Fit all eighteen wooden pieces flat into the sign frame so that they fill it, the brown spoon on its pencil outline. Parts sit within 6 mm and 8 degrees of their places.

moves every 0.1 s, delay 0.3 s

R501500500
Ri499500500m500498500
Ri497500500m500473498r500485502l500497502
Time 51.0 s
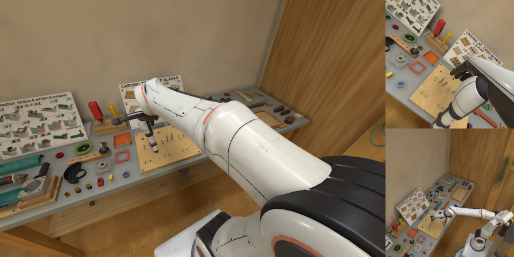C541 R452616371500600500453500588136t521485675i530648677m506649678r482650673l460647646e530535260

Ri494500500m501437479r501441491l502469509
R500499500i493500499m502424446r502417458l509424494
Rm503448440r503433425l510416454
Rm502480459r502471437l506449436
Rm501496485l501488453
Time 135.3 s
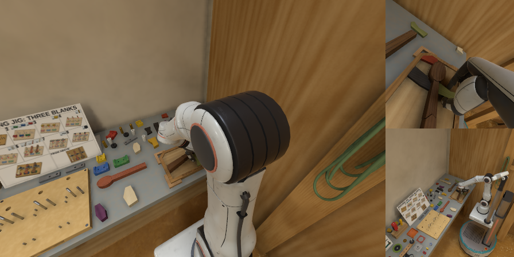C541 R507662377501600501592498539013t521543676i522590678m509564589r486561579l469559573e514534287

R500472505500499500500t500497500i499503500m500498509r499497509l502497507
R499475525501497500500t500493500i499507500m500499506r499499507l501498505
R498484545502495501500m499499509r500499504l502497505
R496493559502494501500i500504500m499499508r500500503l501498504
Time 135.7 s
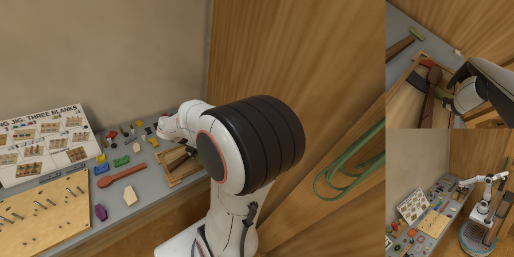C541 R507653379501600502592498540015t521541676i522591678m509563593r486558584l469557576e516533282

R496497563503493501500
R497499565504493502500r500500503l500500502
R497500565505493502500m500501502r500500503l500501502
R497500564505493502500r500500503
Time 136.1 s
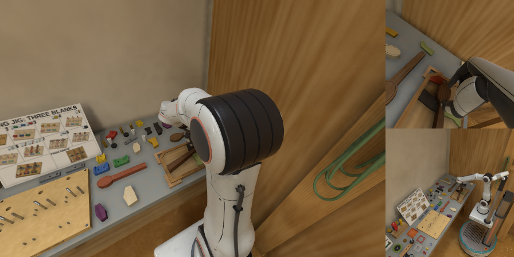C541 R506649401499600504588499547023t521535676i522598678m509561603r486558590l470554582e512535294

R496500564505493502500l500501502
R497499564505493502500m500500501r500499502
R497499564505493502500
R497499565506493503500
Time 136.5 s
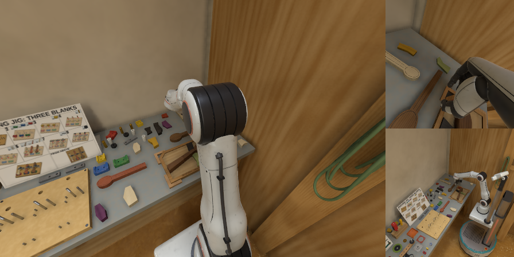C541 R504649430496600507583499556024t521535676i522598678m509562605r486558593l469555584e508542312

R497500564505493503500
R497501565505493503500
R497504563505494502500
R497510560505494502500
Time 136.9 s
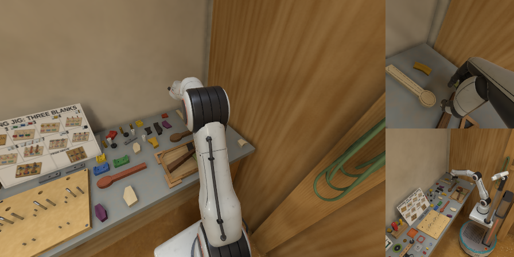C541 R502649458492599510576500565024t521535676i522598678m509562605r486557594l469556585e507553330

R497518555505494503500
R498522536505496502500
R499520518504498501500
R499510506
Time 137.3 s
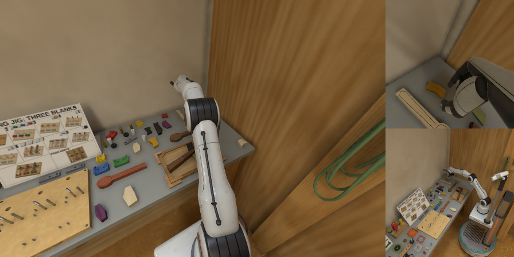C541 R501653484488598512570500572024t521535676i522598678m509562605r486557594l469556585e506573348

R500503501
hold
hold
hold
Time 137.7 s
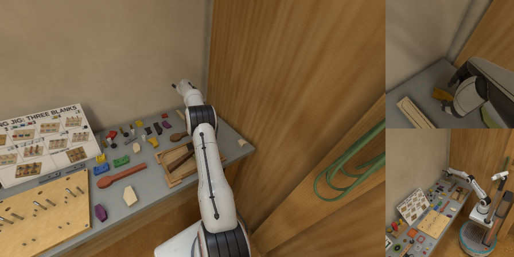C541 R501659489487598515569498573024t521535676i522598678m509562605r486557594l469556585e506578351

hold
hold
R500498498
hold
hold
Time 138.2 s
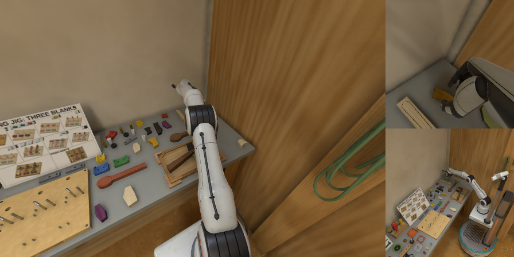C541 R501659489487598515569498573024t521535676i522598678m509562605r486557594l469556585e506578351

hold
R499503499
R499507499500501501500
R500511499
R500511499
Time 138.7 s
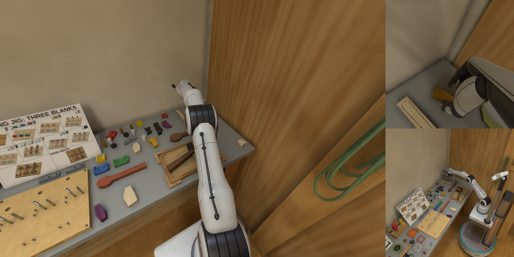C541 R500659489487598516569498573024t521535676i522598678m509562605r486557594l469556585e506578351

R500510498
R500506499501500500500
R500502499
hold
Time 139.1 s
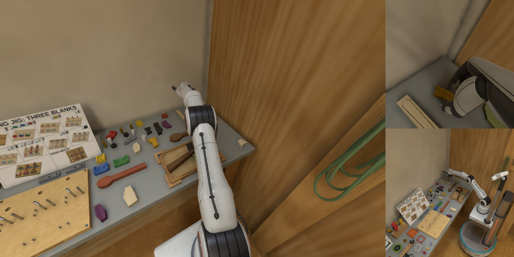C541 R500664489486598515569499572024t521535676i522598678m509562605r486557594l469556585e506579352

Rt501500501
Rt501501501i500498500
Rt500503500i499495500
Rt500505500
Rt500505500i500495500
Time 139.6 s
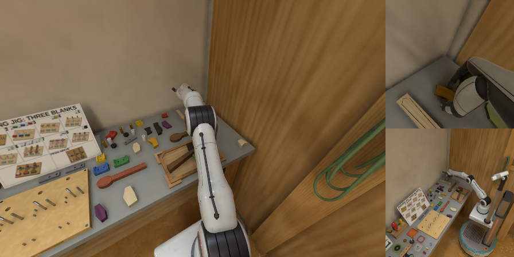C541 R500665489486598516569498572023t521536677i522598678m509562605r486557594l469556585e506579352

Rt500504500i500494500
R501501499t500505500i500494500
Rt500505500i500494500
Rt500503499i500497499r500500499
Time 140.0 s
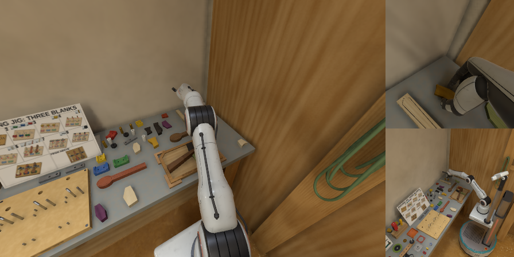C541 R500665489486598516569498572016t521539677i522592678m509562605r486557594l469556585e506579352

Rt500507498i501493498m500500497r500501497l501500498
Rt501511497i502490497m500499495r500500496l501501496
Rm500500495r500500496
Rt500512497i501490497m500500495r500500496l501501496
Rm500500496r500500496l501501497
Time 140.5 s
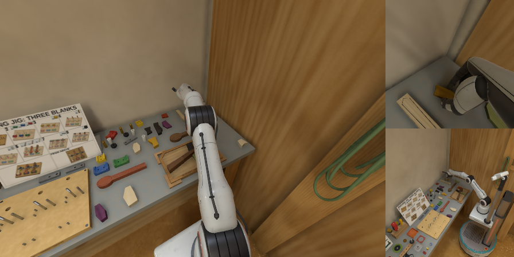C541 R500665489486598516569498572015t521540677i522589678m509562604r486557592l470556583e506579352

Rm500500496r500500496l500501497
Rm500500496r499501496l500501497
R501499499m500500496r499501496l500501497
R501492498m500500496r500501496l500501497
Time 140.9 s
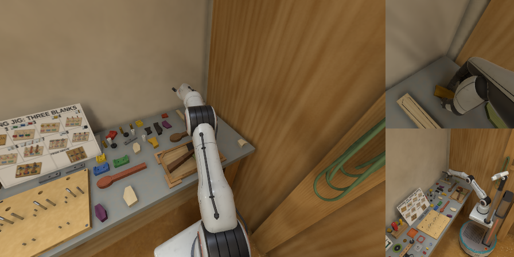C541 R500665489486598516569498572014t522540677i522589678m509562597r486557587l470557578e506579352

R502483495m500500496r500501497l500501497
R505470480500501500500
R509463463500502500500t501506499i501494499m500502498r499502498l500500498
R512468451500502500500i501495499m500501500r499502500l501499500
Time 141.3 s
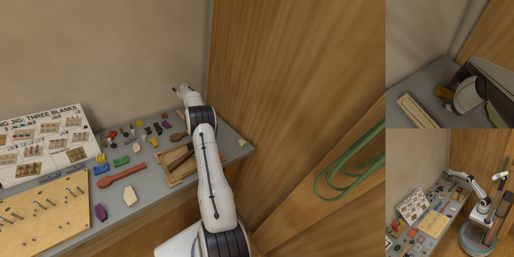C541 R500663488486598516569498572014t521541676i522589678m509562592r486558582l469559574e506577350

R514481444499503500500t501508498i501493498m500501502l501499501
R516490440499503500500i501491498m500500501
R516494438499503499500t501510498i501490498r500501499
R516497437498503499500i502489497m500501499l500501499
